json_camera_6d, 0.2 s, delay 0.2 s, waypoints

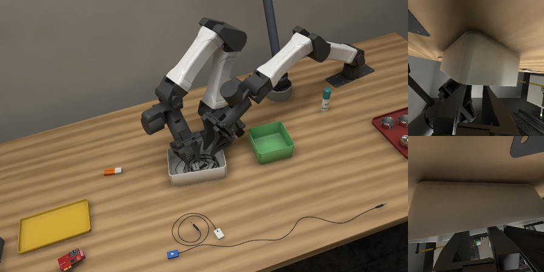R -36 85 1162, 43 89 11, 86 -45 24, 34. L 17 46 1148, -67 74 -1, 59 52 -62, 34. Camera 1738, -11 -70 -71
{"right": {"position": [-0.036, 0.085, 1.162], "rotation": [-0.265, 0.007, 0.964, 0.861, -0.449, 0.240], "gripper": 0.034}, "left": {"position": [0.017, 0.046, 1.148], "rotation": [0.451, 0.425, 0.785, 0.586, 0.523, -0.620], "gripper": 0.034}}

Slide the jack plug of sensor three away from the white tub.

{"right": {"position": [-0.043, 0.055, 1.126], "rotation": [-0.265, 0.008, 0.964, 0.861, -0.448, 0.240], "gripper": 0.034}, "left": {"position": [0.019, 0.023, 1.126], "rotation": [0.444, 0.428, 0.787, 0.587, 0.525, -0.617], "gripper": 0.034}}
